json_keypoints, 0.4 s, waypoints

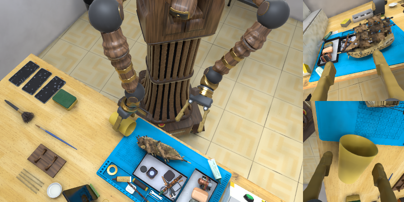R 421 -322 61, 2 -26 -96, 60 -77 22, 85. L 517 -77 125, 67 -60 -44, -69 -72 -8, 80. Camera 884 -325 1036, -47 12 -87, 22 98 2
{"right": {"points": [418.4, -290.7, 176.4, 389.5, -282.2, 49.0, 452.3, -362.4, 72.3]}, "left": {"points": [436.5, -4.6, 177.1, 482.6, -112.4, 121.1, 551.5, -40.8, 128.6]}}

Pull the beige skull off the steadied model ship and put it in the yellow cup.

{"right": {"points": [418.9, -297.2, 150.2, 389.5, -289.0, 22.9, 453.3, -368.6, 45.9]}, "left": {"points": [438.0, -3.1, 176.8, 482.7, -111.7, 121.2, 552.5, -41.0, 128.5]}}
